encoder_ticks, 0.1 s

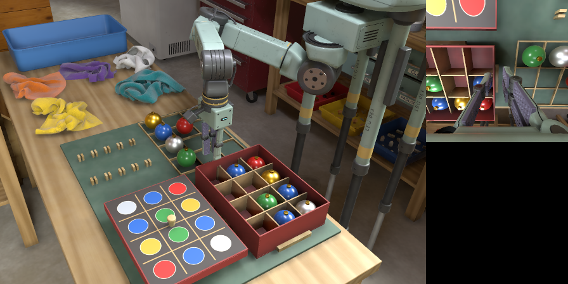R joints 58 103 -77 123 -72 94 66, 614 39 111, 0 0 -100, 1 -100 0, 22. Torso joints 577. Base. Camera 1076 776 751, -43 -69 -58, -86 52 2
2707,3217,1171,3443,1226,3113,2799,22,577,0,0,2048

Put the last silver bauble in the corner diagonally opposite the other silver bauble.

2784,3194,1178,3422,1207,3141,2702,22,577,0,0,2048
